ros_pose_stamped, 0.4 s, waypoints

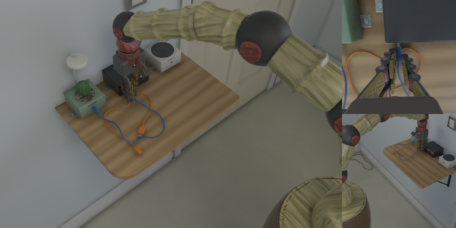R 727 255 40, 5 1 -100, 19 -98 0, 11. Camera -46 592 932, 54 -35 -77, -52 -85 2
pose: {position: {x: 0.7273, y: 0.2546, z: 0.0402}, orientation: {x: -0.995, y: -0.095, z: -0.026, w: 0.001}}
gripper: {position: 0.0107}

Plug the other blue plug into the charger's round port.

pose: {position: {x: 0.7349, y: 0.2557, z: 0.0408}, orientation: {x: -0.995, y: -0.095, z: -0.027, w: 0.001}}
gripper: {position: 0.0000}
